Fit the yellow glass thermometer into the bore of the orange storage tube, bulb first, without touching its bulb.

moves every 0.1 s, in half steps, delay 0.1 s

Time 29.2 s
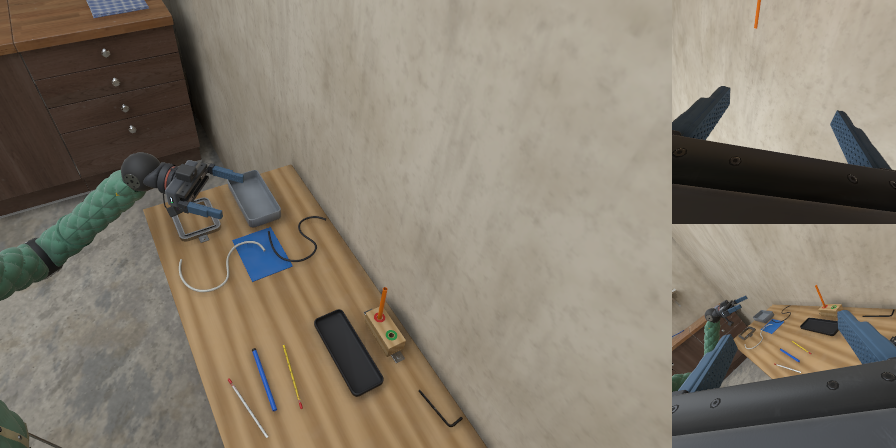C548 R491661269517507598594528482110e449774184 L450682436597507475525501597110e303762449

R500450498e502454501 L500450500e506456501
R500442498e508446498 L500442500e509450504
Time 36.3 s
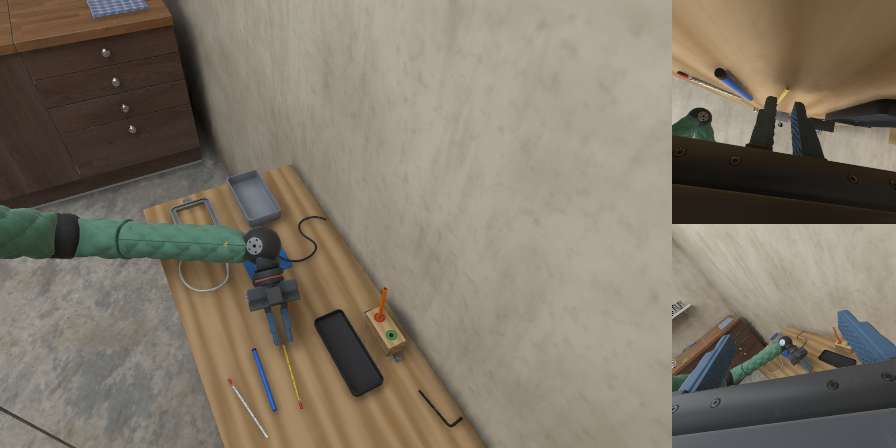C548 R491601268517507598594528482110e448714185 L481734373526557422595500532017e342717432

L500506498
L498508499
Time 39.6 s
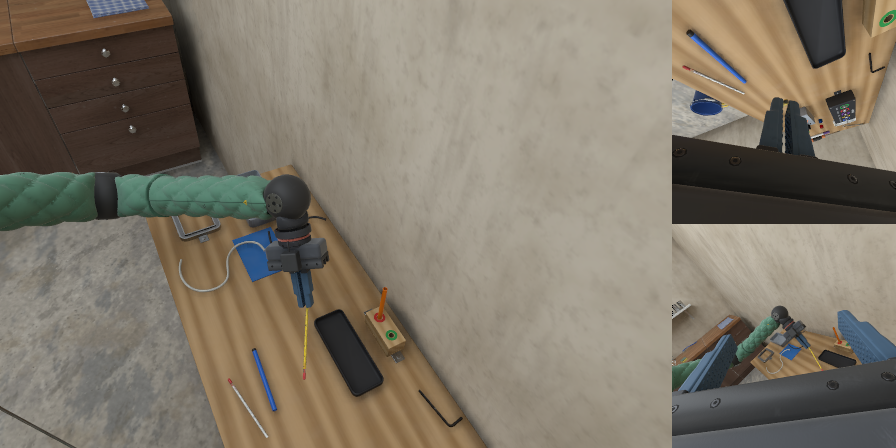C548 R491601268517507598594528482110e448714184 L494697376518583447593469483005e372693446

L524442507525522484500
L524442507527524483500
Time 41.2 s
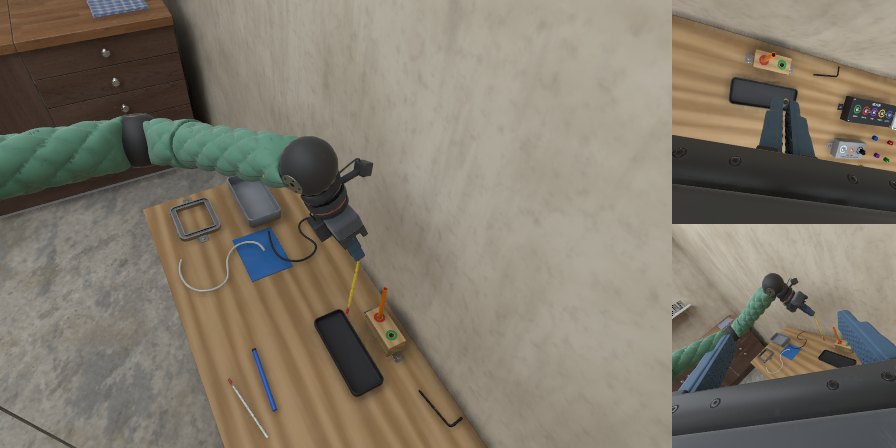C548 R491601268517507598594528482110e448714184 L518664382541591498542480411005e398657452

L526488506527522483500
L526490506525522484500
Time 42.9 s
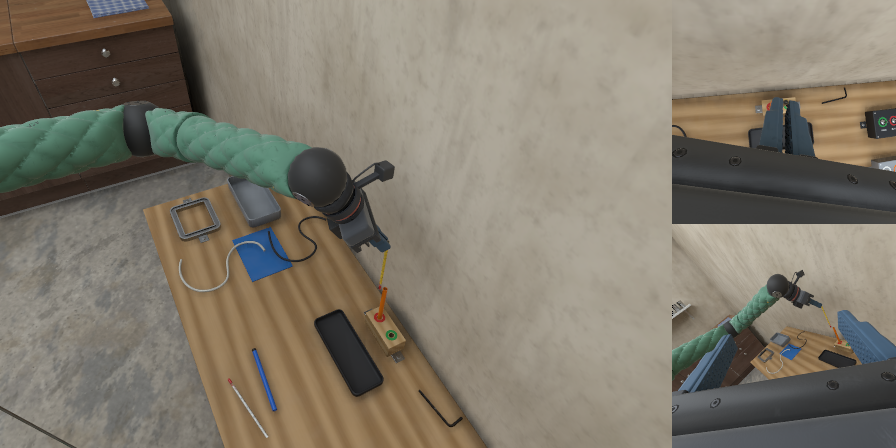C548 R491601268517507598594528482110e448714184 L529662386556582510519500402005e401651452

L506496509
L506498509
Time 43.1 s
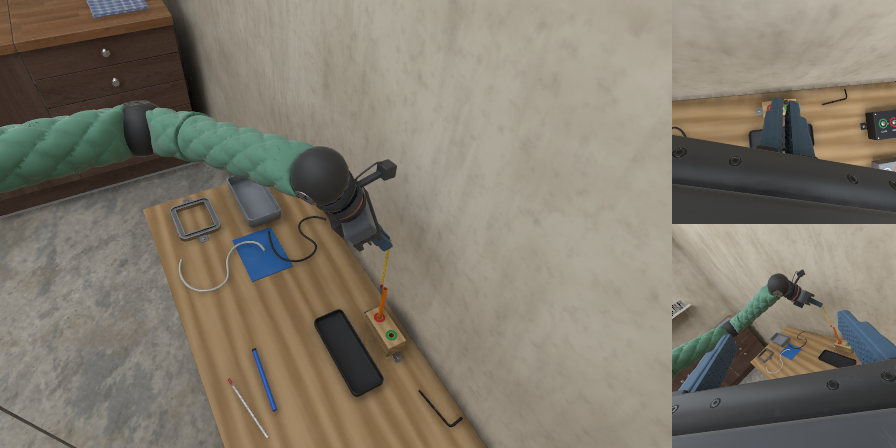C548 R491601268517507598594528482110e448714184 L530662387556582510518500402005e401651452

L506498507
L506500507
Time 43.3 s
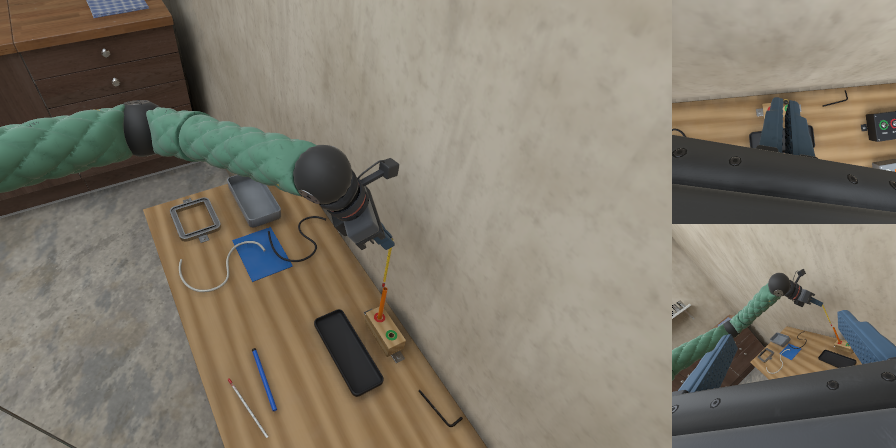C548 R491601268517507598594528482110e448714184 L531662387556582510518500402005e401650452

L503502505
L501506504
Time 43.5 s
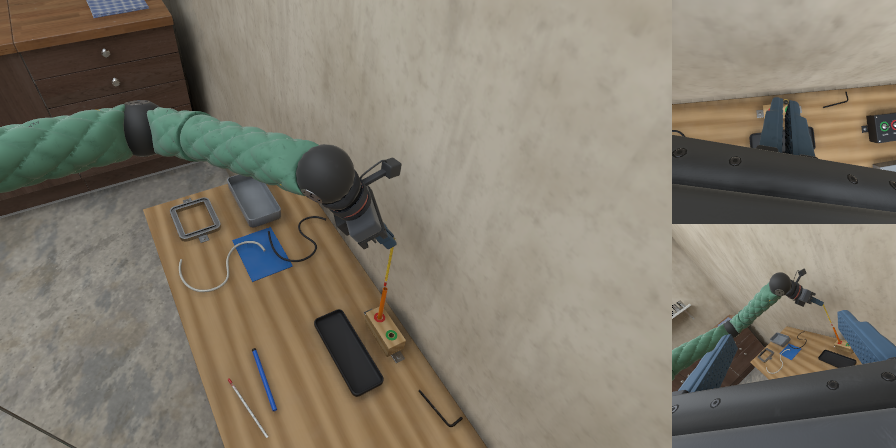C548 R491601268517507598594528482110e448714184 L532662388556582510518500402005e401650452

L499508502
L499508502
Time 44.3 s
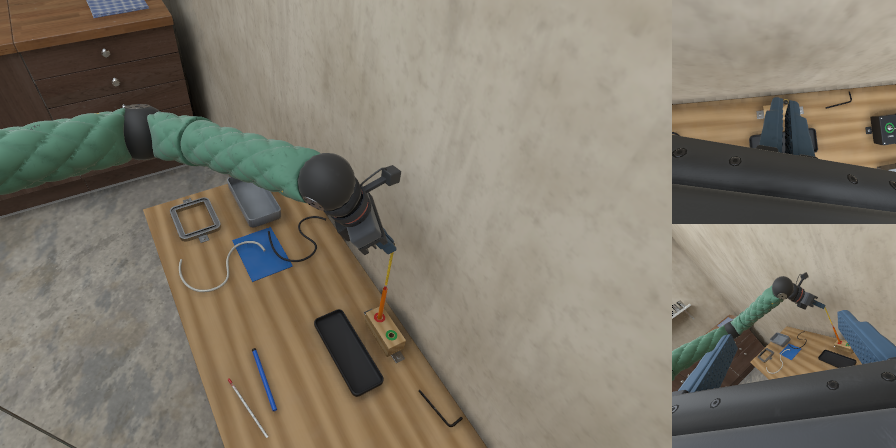C548 R491601268517507598594528482110e448714184 L533667388556582510518500402005e401652452

L496508501
L496508501
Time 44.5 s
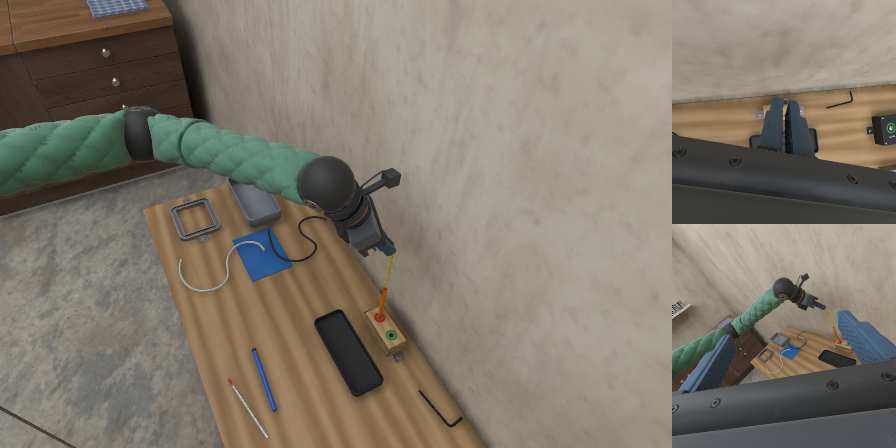C548 R491601268517507598594528482110e448714184 L533668389556582510519500402005e400654452

L496510501
L496508501
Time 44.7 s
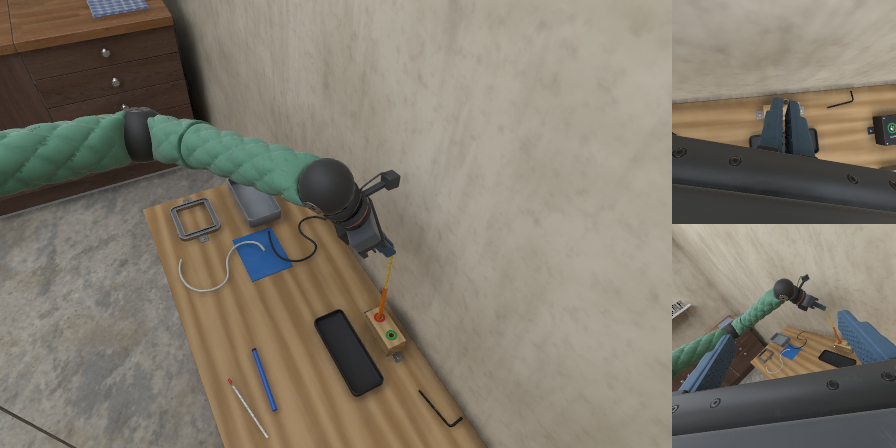C548 R491601268517507598594528482110e448714184 L533669388556582510518500402005e400654451

hold
hold
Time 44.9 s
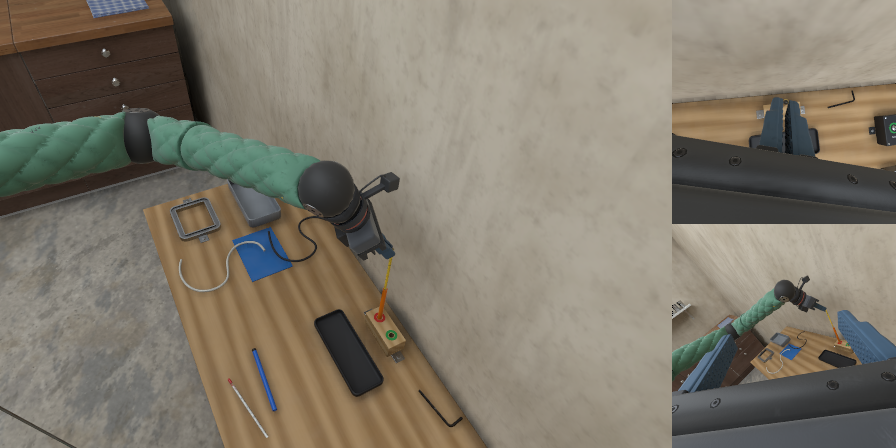C548 R491601268517507598594528482110e448714184 L532671389556582510518500402005e400655451

hold
L498510500
L498526500
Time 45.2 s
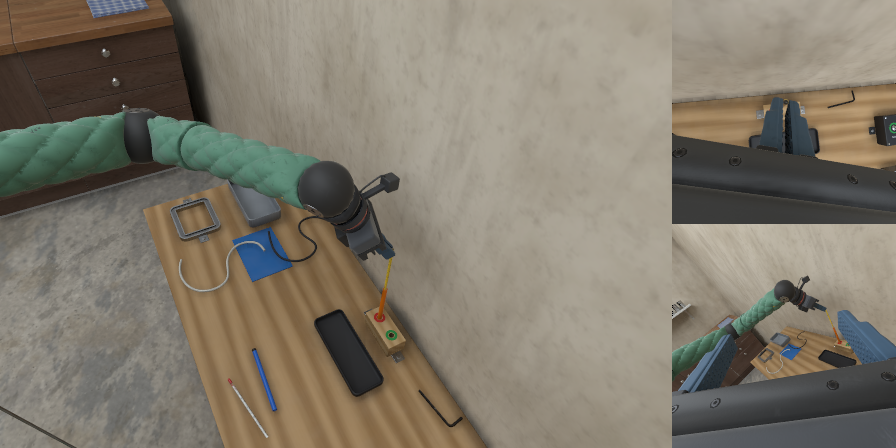C548 R491601268517507598594528482110e448714184 L532671388556582510518500402005e400655451

L498544500
L498554500
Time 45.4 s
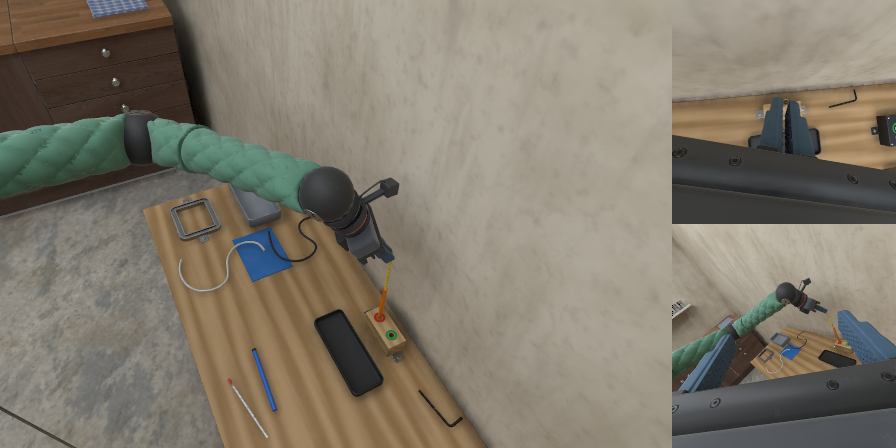C548 R491601268517507598594528482110e448714184 L533674388556582510518500402005e399656451

L498562499
L496566499502500500500e496538484
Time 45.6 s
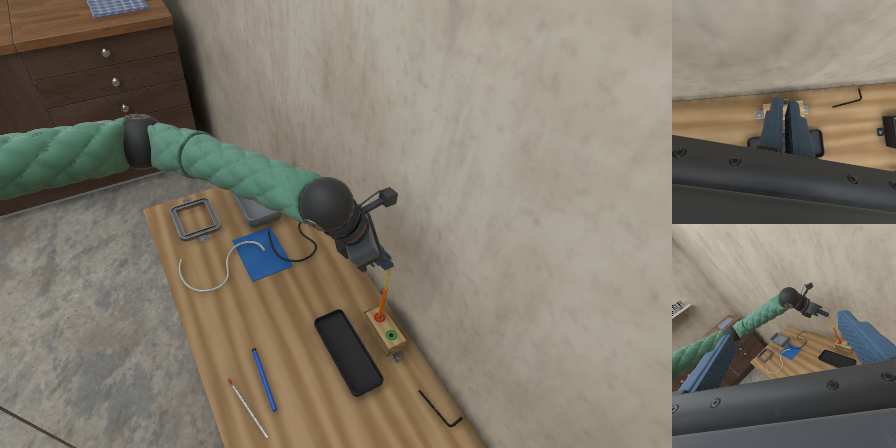C548 R491601268517507598594528482110e448714184 L533681388556582510519500402005e399658451

L496564499e496538484
L496558499e497532486
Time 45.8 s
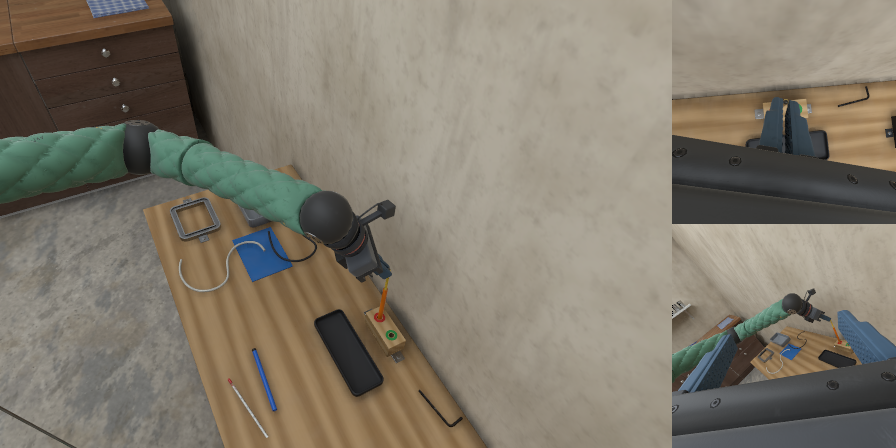C548 R491601268517507598594528482110e448714184 L533688388556582511519501402005e397661450

L498548500e497526488
L496538501
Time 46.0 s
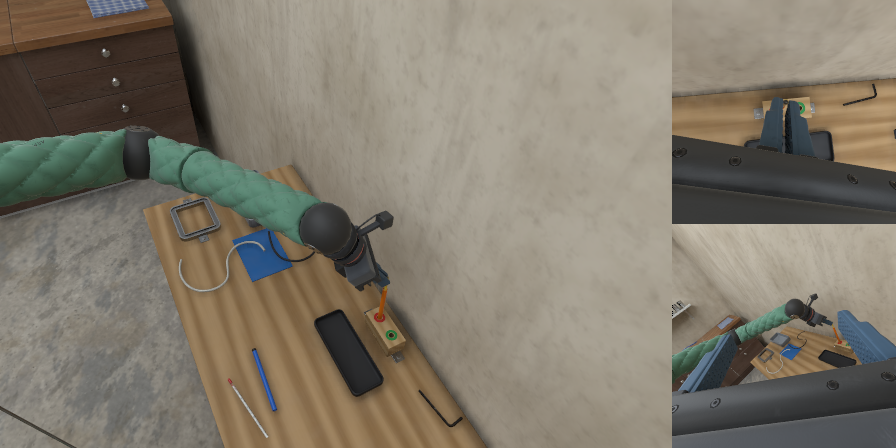C548 R491601268517507598594528482110e448714184 L533694388556582511519501402005e396665449

L496528501
L496516501
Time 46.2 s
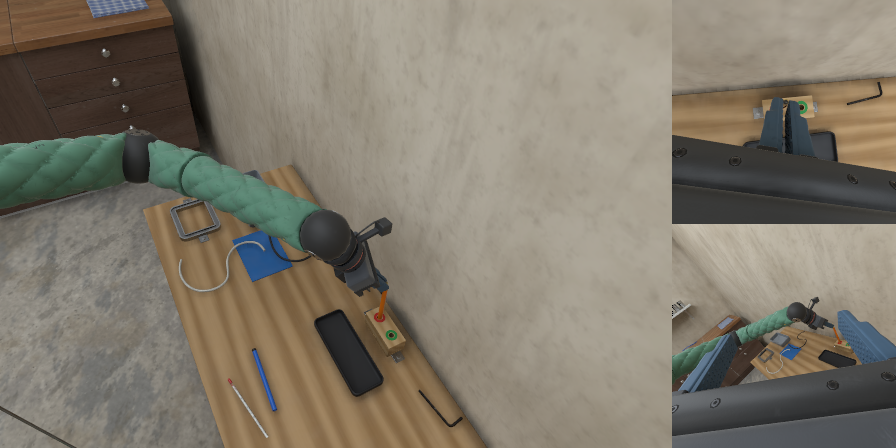C548 R491601268517507598594528482110e448714184 L533698388556582511519501402005e396667449

L498508500
L498506500
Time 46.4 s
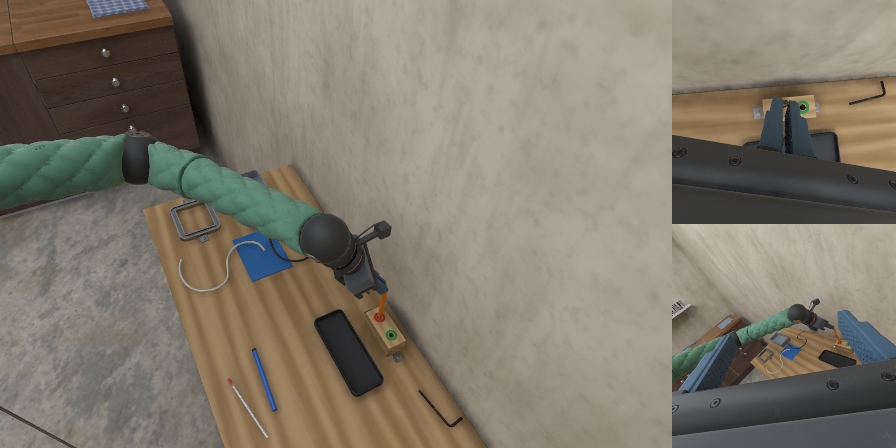C548 R491601268517507598594528482110e448714184 L533699388556582511519501402005e395668449

hold
hold
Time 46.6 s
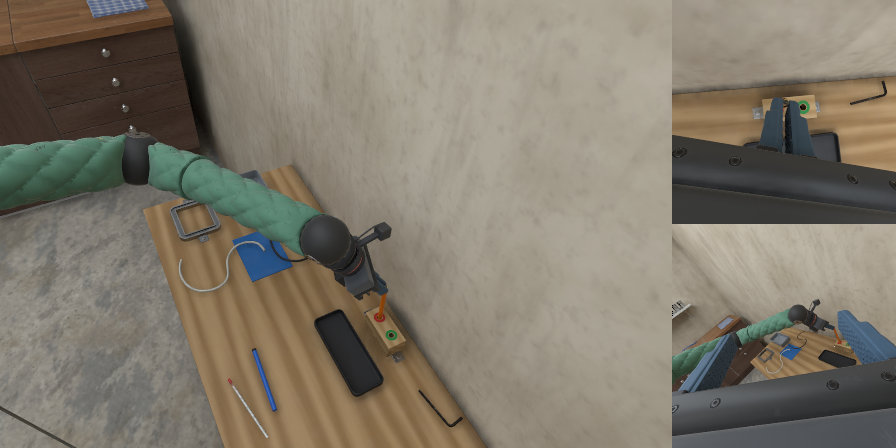C548 R491601268517507598594528482110e448714184 L533700388556582511519501402005e395668449

hold
L496496501500500500517
hold
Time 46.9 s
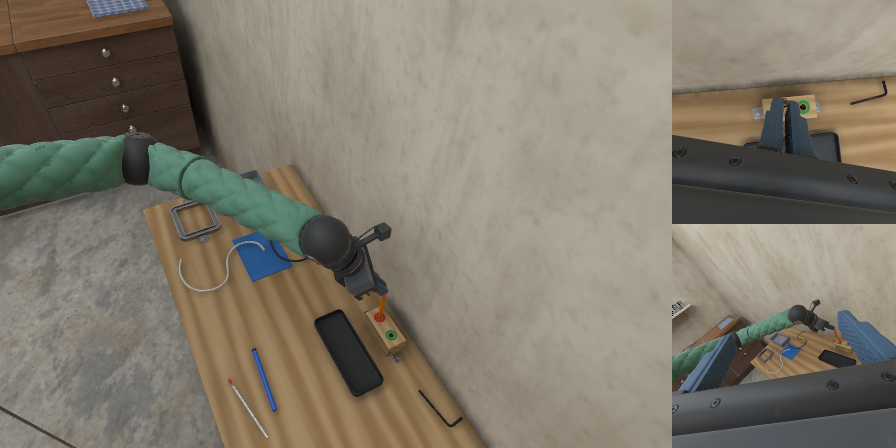C548 R491601268517507598594528482110e448714184 L533700388556582511519501402005e395668449

hold
hold
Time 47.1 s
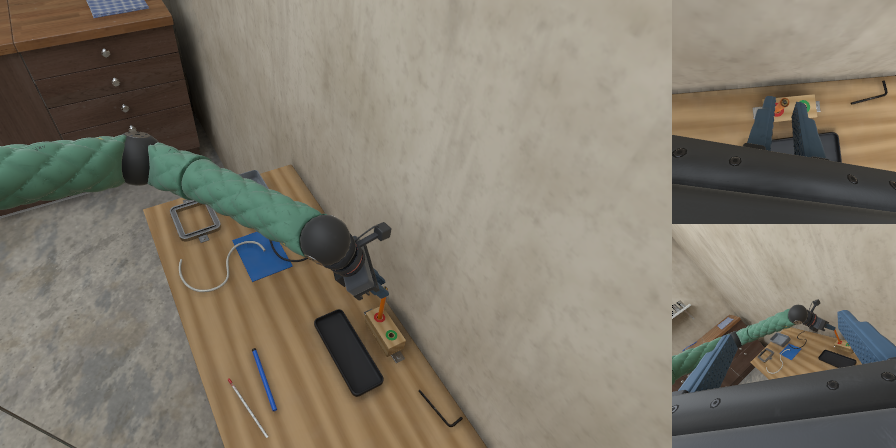C548 R491601268517507598594528482110e448714184 L533700388556582511519501402022e395668449

L496494499500500500513
L483484498
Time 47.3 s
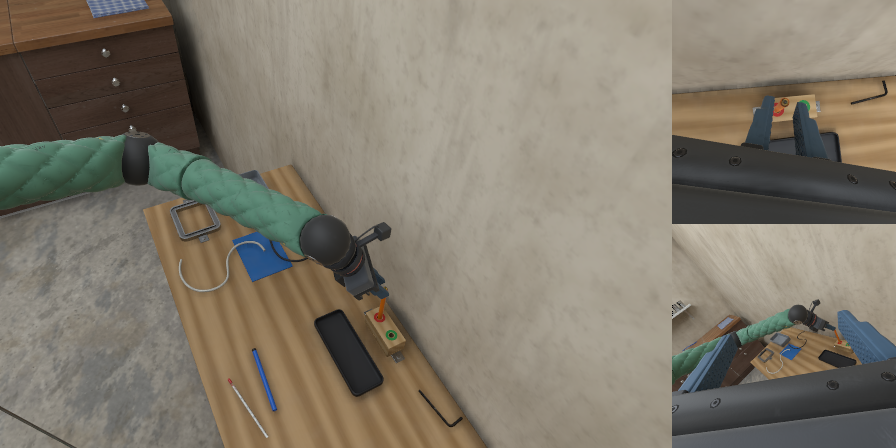C548 R491601268517507598594528482110e448714184 L533700388556582511519501402022e395668449

L468470495500500500515
L449450493
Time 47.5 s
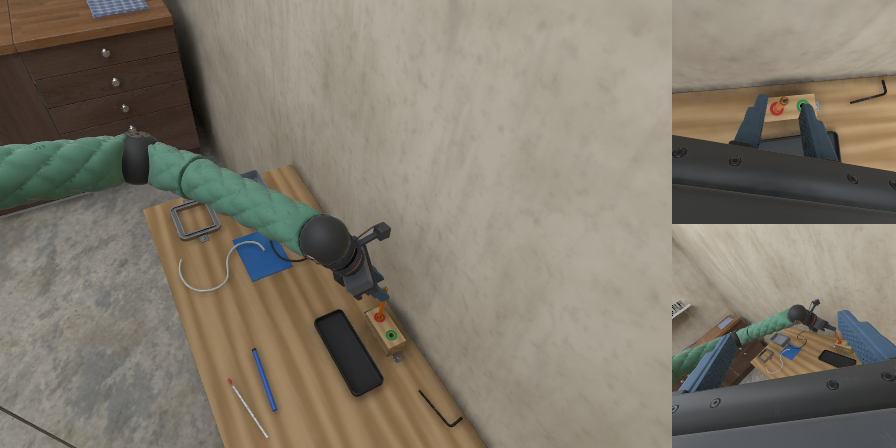C548 R491601268517507598594528482110e448714184 L532699388556582511519501402035e395668449

L436436488498500500510
L429430488e478486522
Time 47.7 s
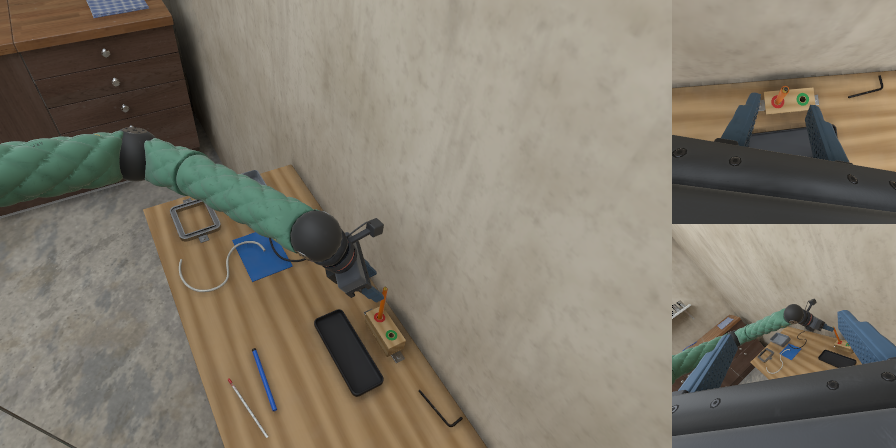C548 R491601268517507598594528482110e448714184 L527695387556582511518501402050e393666451

L431432487500500500500
L444444490
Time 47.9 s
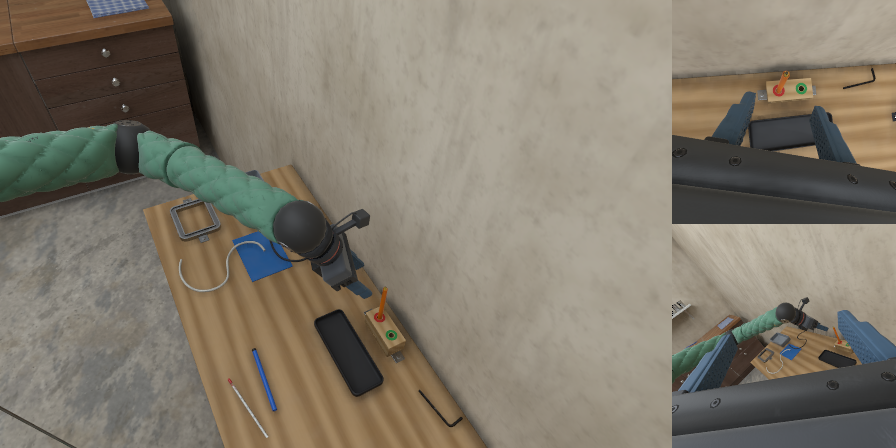C548 R491601268517507598594528482110e448714184 L520688386556582511518500402060e390664454

L459458493
L475478498
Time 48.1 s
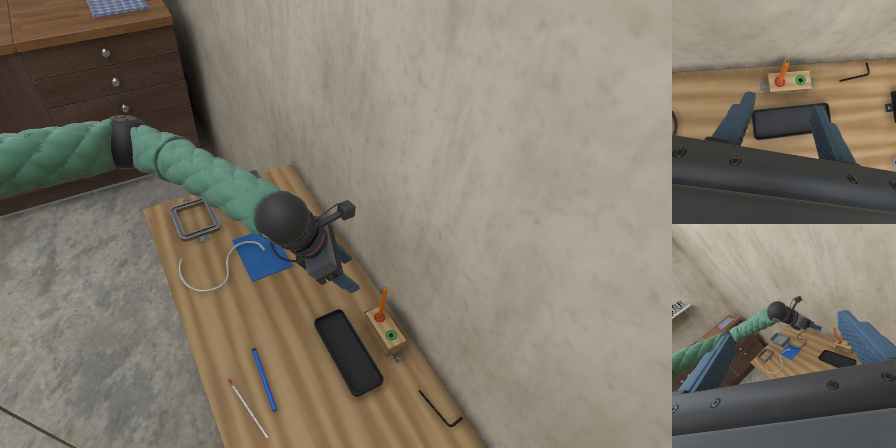C548 R491601268517507598594528482110e448714184 L514682384556582511519501402060e388662456

hold
hold
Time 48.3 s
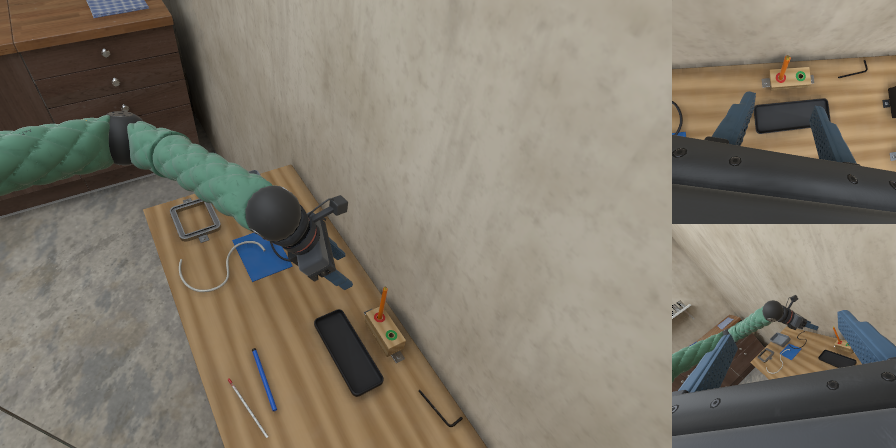C548 R491601268517507598594528482110e448714184 L511680384556582511519501402060e387661457

hold
hold
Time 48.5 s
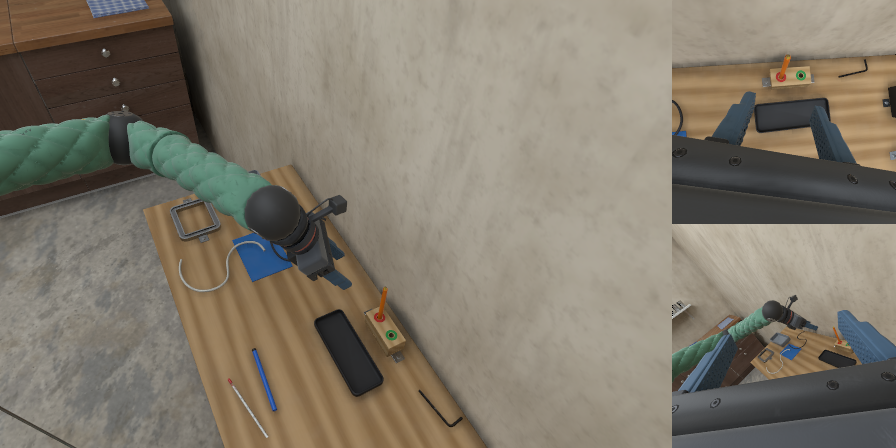C548 R491601269517507598594528482110e448714184 L511680384555582511519501402060e387661458

hold
hold
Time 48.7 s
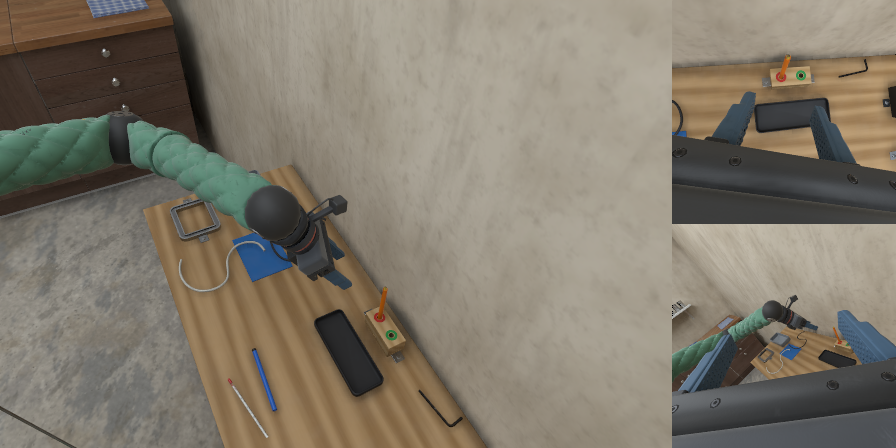C548 R491601269517507598594528482110e448714184 L511680384555582511519501402060e387661458

hold
hold
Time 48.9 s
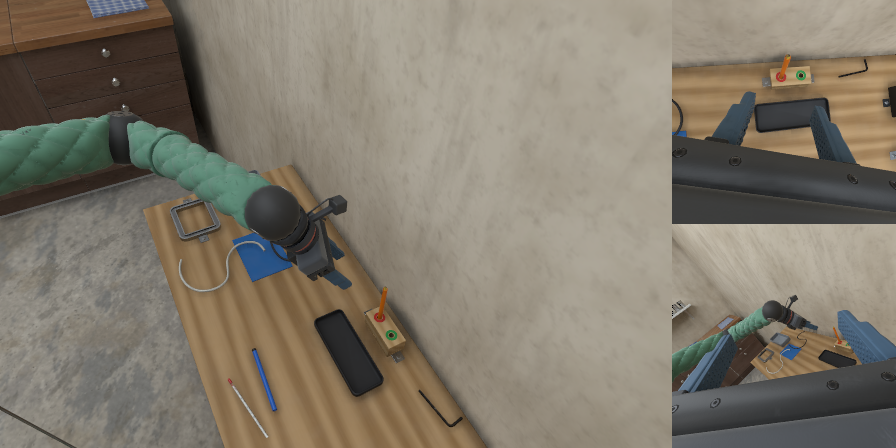C548 R491601269517507598594528482110e448714184 L511680384555582511519501402060e387661458

hold
hold
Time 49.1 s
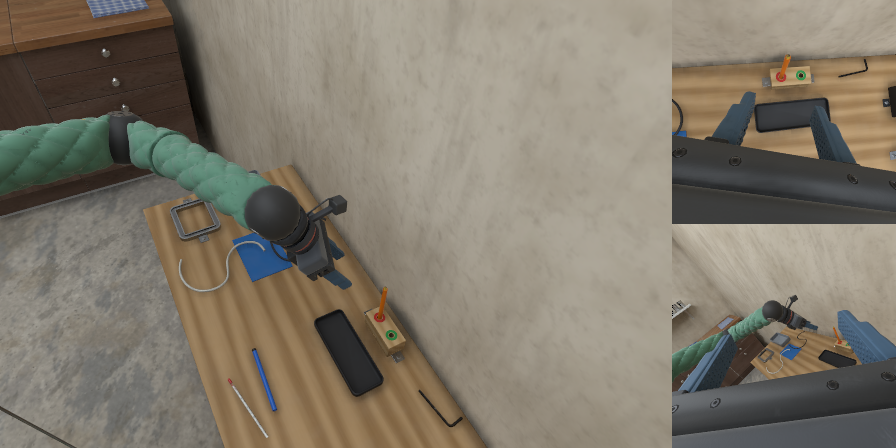C548 R491601269517507598594528482110e448714184 L511680384555582511519501402060e387661458

done
